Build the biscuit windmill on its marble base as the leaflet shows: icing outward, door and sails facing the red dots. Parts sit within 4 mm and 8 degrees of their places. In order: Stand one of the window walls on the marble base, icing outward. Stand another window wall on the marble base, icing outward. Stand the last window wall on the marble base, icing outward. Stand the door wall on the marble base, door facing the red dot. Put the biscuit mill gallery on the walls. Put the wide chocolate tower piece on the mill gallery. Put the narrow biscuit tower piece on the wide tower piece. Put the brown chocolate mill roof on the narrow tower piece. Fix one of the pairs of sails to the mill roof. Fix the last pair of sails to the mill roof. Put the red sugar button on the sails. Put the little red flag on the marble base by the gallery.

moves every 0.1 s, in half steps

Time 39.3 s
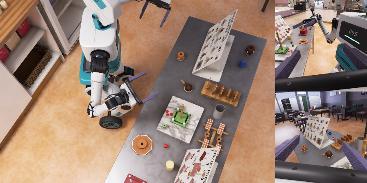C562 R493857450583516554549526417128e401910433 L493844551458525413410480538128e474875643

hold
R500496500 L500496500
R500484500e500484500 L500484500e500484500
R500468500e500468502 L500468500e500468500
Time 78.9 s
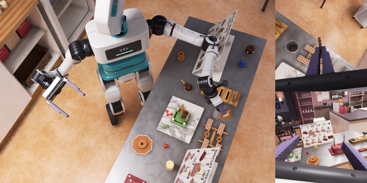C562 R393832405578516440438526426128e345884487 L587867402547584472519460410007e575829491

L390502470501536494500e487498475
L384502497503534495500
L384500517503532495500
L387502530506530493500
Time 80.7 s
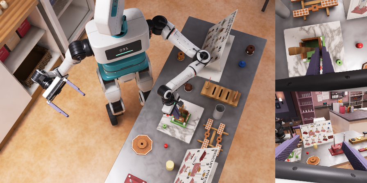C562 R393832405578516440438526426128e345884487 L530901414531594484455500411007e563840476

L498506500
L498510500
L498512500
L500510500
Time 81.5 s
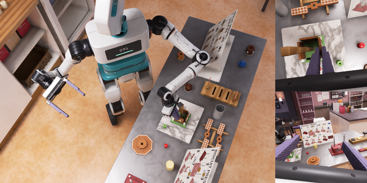C562 R393832405578516440438526426128e345884487 L529905413531594484455500411007e563842476

L500512500
L500512500
L500510500
L500510500
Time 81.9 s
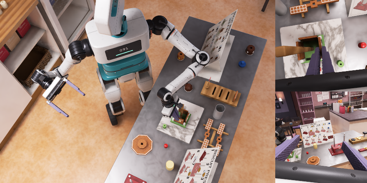C562 R393832405578516440438526426128e345884487 L529907414531594484455500411007e563843476

L500510500
L500510500
L500510500
L500510500
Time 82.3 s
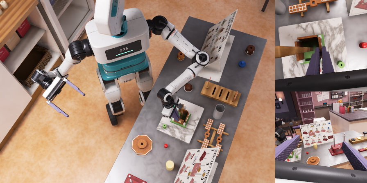C562 R393832405578516440438526426128e345884487 L529910413531594484455500411007e562844477

L500512500
L500512500
L500510500
L500508500
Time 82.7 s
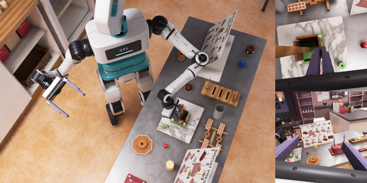C562 R393832405578516440438526426128e345884487 L529912413531594484455500411007e562845477

hold
hold
L500502500502500502511
hold
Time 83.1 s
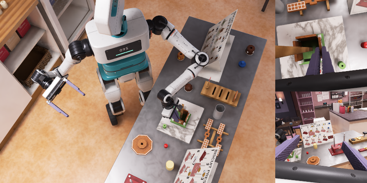C562 R393832405578516440438526426128e345884487 L529913413530594485455500411007e562845477

L500502500500500500500
hold
hold
hold
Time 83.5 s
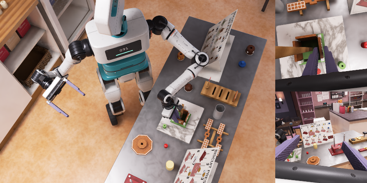C562 R393832405578516440438526426128e345884487 L529913413530594485455500411018e562846477

L500488500
L500468500
L500444498496498501500
L501420496488492499500
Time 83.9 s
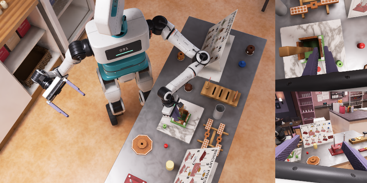C562 R393832405578516440438526426128e345884487 L529904413530594482456497410018e563843477

L504402491478488499500
L509390488469484499500
L516386481465482501500
L524386477463480500500e522440513
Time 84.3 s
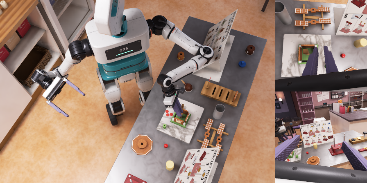C562 R393832405578516440438526426128e345884487 L532879410534587464468475409018e567836479

L535392471469478501500e518432510
L549402464477478503500
L566424453485478505500
L579452446493478505500
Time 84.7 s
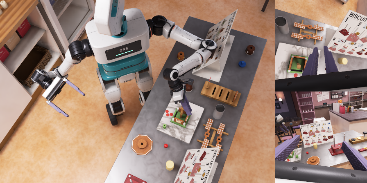C562 R393832405578516440438526426128e345884486 L545859401539582457485460410018e570824481

L591476442499476506500
L595492441498474508500
L600500446498474508503
L606502456499474506500
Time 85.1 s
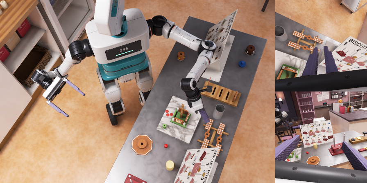C562 R393832405578516440438526426128e345884486 L567857389541584465506460409018e568823479

L609502469497474503500
L613502488497472503500
L614500511497472503505
L612500531497470503500
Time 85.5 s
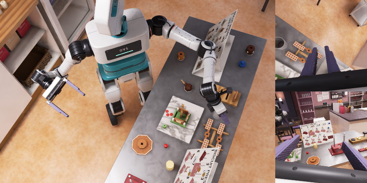C562 R393832405578516440438526426128e345884486 L592858389544586474527459413023e568821478

L606502550498470502500
L594502568500470500500
L580502585500470500503
L567500597500472502500
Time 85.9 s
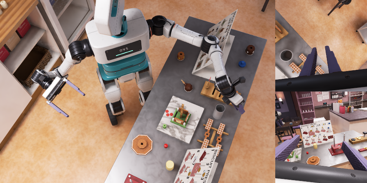C562 R393832405578516440438526426128e345884486 L611858405548586484547459422026e573821486

L555500606500472502500e536500571
L543500610500470500500e532498577
L537510611502470500500
L531526609502472500500
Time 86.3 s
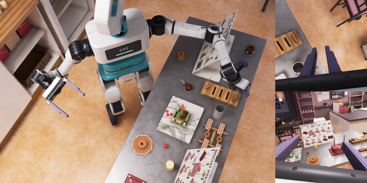C562 R393832405578516440438526426128e345884486 L621859430550586494563459434026e580822503

L526550596503474503500
L519576580508474510500
L511598562514476519500
L504610546519476527500
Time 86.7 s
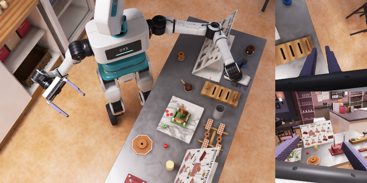C562 R393832405578516440438526426128e345884486 L624878447541591510578471445026e582826513

L499612533522478529500
L495614521522480529500
L493606515519484525500
L494588509513488515500
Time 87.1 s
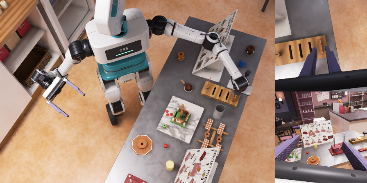C562 R393832405578516440438526426128e345884486 L623902451518594529589497454026e578833501

L497558505507492508500
L500524502
L502504500
hold
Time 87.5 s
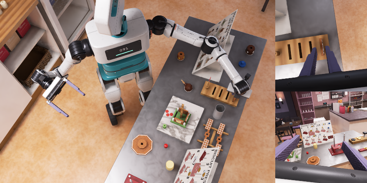C562 R393832405578516440438526426128e345884486 L623907452516594531590499457026e576836496

hold
L504520501500500500497
L506540501
L502544500
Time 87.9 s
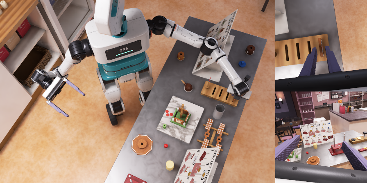C562 R393832405578516440438526426128e345884486 L623913452515594531590500457026e576838495

L500534500498500500500
L500520500
hold
hold
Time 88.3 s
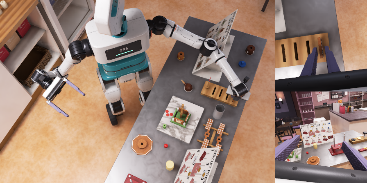C562 R393832405578516440438526426128e345884486 L623917452516594530590499457023e575840495

L500500500500500500497
hold
L500500500500500500497
hold
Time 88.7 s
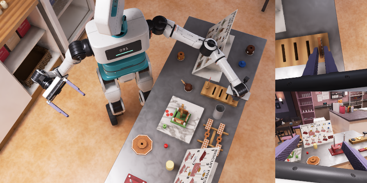C562 R393832405578516440438526426128e345884486 L623917452515594530590499457017e575840495

L500500500500500500497
hold
L500500500500500500497
hold
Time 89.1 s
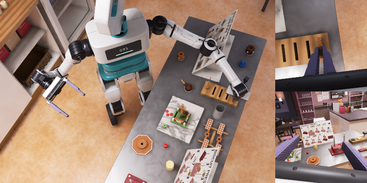C562 R393832405578516440438526426128e345884486 L623917452515594530590499457011e575840495

L500498500500500500497
hold
hold
hold
L500480500500502500500
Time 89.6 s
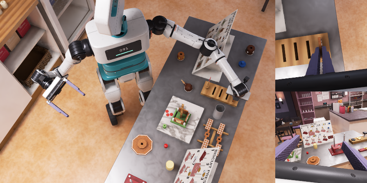C562 R393832405578516440438526426128e345884486 L623917452515594530590499457007e575840495

L496456499500506502500
L478440507498522510500
L455440517498542518500
L436454523498552520500
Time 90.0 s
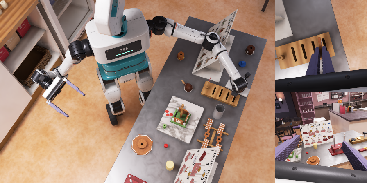C562 R393832405578516440438526426128e345884486 L619905453515595526581504441007e579835505

L423474526497558522500
L421486526497560522500
L423490522495560521500
L426492519495560521500
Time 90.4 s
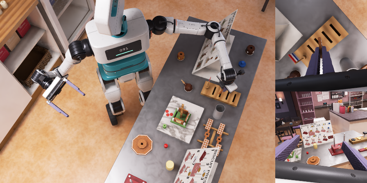C562 R393832405578516440438526426128e345884486 L602900458511598517546511412007e582831521

L427494515494560519500
L428494509492560517500
L430492503493560515500
L431492497493562513500
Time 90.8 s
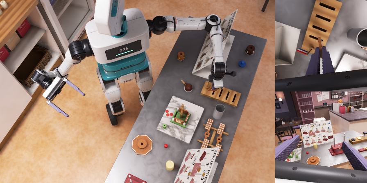C562 R393832405578516440438526426128e345884486 L586898460506599508500508400007e582829530

L432492493491562512500
L435492488489560512500
L436492486490560510500
L436490482488560508500
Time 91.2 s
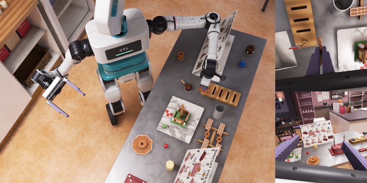C562 R393832405578516440438526426128e345884486 L573897458501600500459501409007e582827533

L435490480487560505500e502490500
L435492478487562503500e501494494
L439490472485562503500
L440492466485560503500
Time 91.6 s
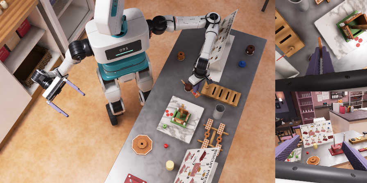C562 R393832405578516440438526426128e346884487 L557895453496599490418491444007e582827531

L441490460484560500500
L440490456484560499500
L441490452482560496500
L440490446481560494500
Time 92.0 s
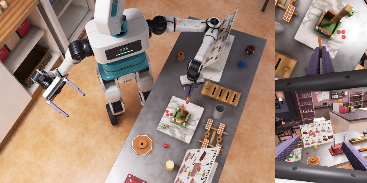C562 R393832405578516440438526426128e345884487 L544892443491598481401488488007e582830523

L439492442481558494500
L438504437481558494500
L442520438481554492500
L460538458485540493500
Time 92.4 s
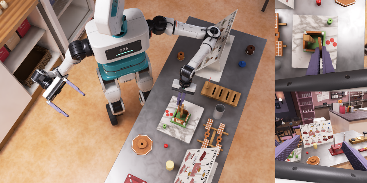C562 R393832405578516440438526426128e345884487 L530893429486595473406496533007e580835510

L480544481489526495500
L493532494494514499500
L498516500
hold
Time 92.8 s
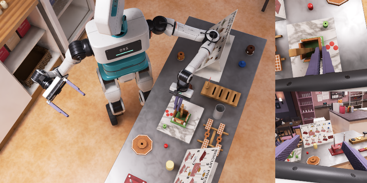C562 R393832405578516440438526426128e345884487 L528900426485594470411500546007e580839509

L502500500
hold
hold
L500500500
L502504500498498500500
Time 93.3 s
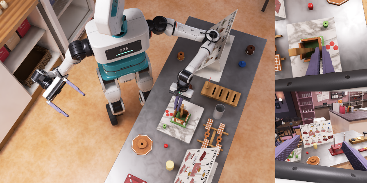C562 R393832405578516440438526426128e346884487 L528900426485594470411500545007e580838510

L504508501
L502510500
L502512500
L500512500
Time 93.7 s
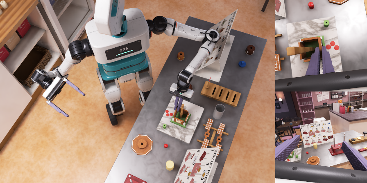C562 R393832405578516440438526426128e346884487 L528903427485594469410500545007e580839510

L500510500
L500510500
L500510500
L500510500
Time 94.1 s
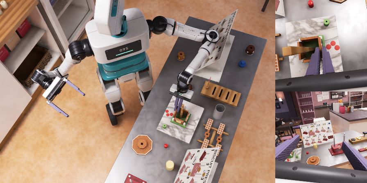C562 R393832405578516440438526426128e346884487 L528905427485594469410500545007e579840510

L500512500
L500512500
L500510500
L500510500
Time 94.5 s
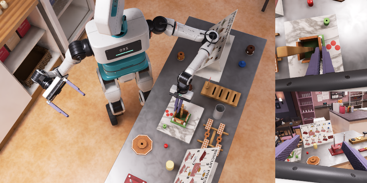C562 R393832405578516440438526426128e346884487 L528907427485594469410500545007e579841510

L500512500e502496500
L500512500
L500508500
L500510500
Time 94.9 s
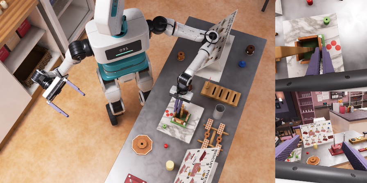C562 R393832405578516440438526426128e345884487 L528910427485594469410500545007e579841510

L500512500
L500512500
L500510500
hold
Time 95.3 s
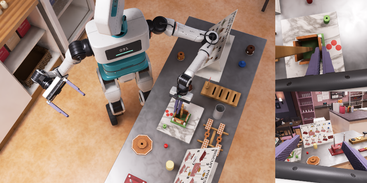C562 R393832405578516440438526426128e345884487 L528912427485594469410500545007e579842510

hold
L500500500498500500510
hold
hold
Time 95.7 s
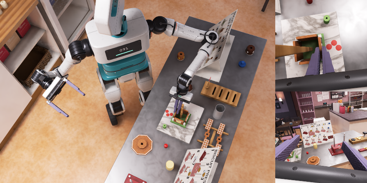C562 R393832405578516440438526426128e345884487 L528912427485594468410501545016e579842511

hold
L500498500
L500478500
L496456499
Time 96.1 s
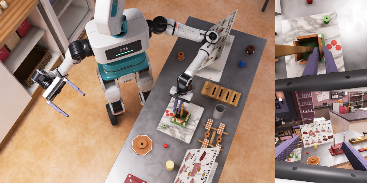C562 R393832405578516440438526426128e345884487 L528910427485594468410501545017e579841511

L482442500500496500500
L461442502502494500500
L427464498500492500500
L397492496500488500517
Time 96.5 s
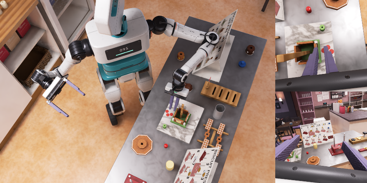C562 R393832405578516440438526426128e345884487 L519899426486594467409501541017e578840504

L384508489500486500500
L386514477498484500537
L394520458498484500500e426532398
L403520438498484502532
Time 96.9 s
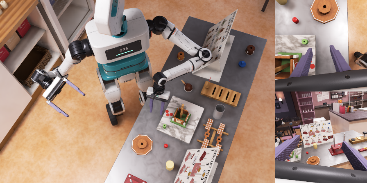C562 R393832405578516440438526426128e345884487 L494902421490593465404501530054e565848482

L415518420498484502500
L430518409498484502503
L447516396496484501500
L463516388496486501500
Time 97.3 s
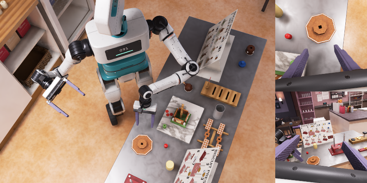C562 R393832405578516440438526426128e345884487 L478906401494593463401501517078e545852465

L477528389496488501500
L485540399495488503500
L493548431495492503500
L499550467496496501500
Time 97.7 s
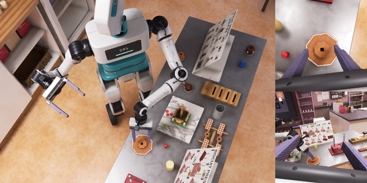C562 R393832405578516440438526426128e345884487 L474915380497592462400500509078e531853458

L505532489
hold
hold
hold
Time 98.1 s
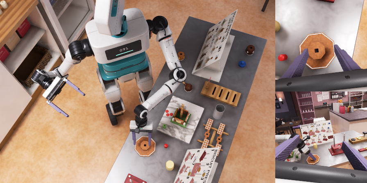C562 R393832405578516440438526426128e345884487 L474919379497592461400500508078e530854458

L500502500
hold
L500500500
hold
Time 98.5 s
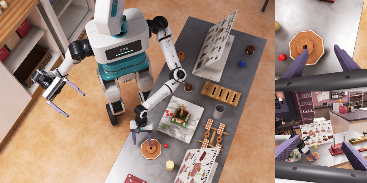C562 R393832405578516440438526426128e345884487 L474919379497592461400500508078e530854458

L507488495
L518472492
L536476485
L552496477
